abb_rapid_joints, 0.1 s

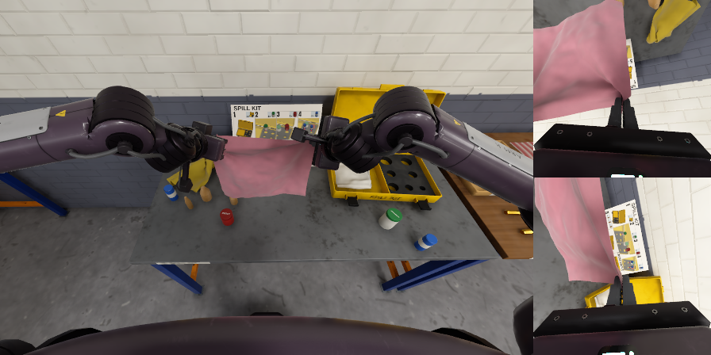R joints 72 50 -63 125 -76 -47 64, 550 -128 428, 79 12 -61, 62 -15 77, 2. L joints 102 55 -97 127 -61 -39 134, 549 137 428, 78 -12 -61, 27 95 15, 3. Torso joints 943. Base. Head 0 52. Camera 132 0 797, 62 0 -79, 0 -100 0
T_ROB_R: MoveAbsJ [72.2,50.3,-63.4,125.3,-75.6,-47.4,63.6], vmax, fine, tool0;
T_ROB_R: g_MoveTo 1.9;
T_ROB_L: MoveAbsJ [102.2,54.8,-97.2,127.5,-60.7,-38.9,134.2], vmax, fine, tool0;
T_ROB_L: g_MoveTo 2.6;
Set_torso [942.6];
Set_base [0.0,0.0,0.0];
Set_head [0.0,51.5];

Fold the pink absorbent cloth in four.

T_ROB_R: MoveAbsJ [72.0,50.5,-63.4,125.1,-75.0,-47.4,62.9], vmax, fine, tool0;
T_ROB_R: g_MoveTo 0.3;
T_ROB_L: MoveAbsJ [102.1,54.5,-97.2,127.0,-60.6,-38.9,134.1], vmax, fine, tool0;
T_ROB_L: g_MoveTo 5.0;
Set_base [4.0,-2.5,0.0];
